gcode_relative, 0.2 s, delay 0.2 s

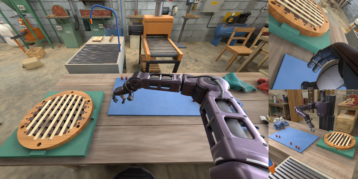R 482 93 94, -3 5 -100, 31 95 3, 27, tips 13 20 104, 20 59 105, 5 59 105, -9 34 55, -18 33 50. Base. Camera 134 1 536, 71 1 -70, 2 -100 0

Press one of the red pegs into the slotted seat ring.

G91 G1 X-0.4 Y-0.2 Z0.2
M100 (base) -0.2 -35.0 -2.7
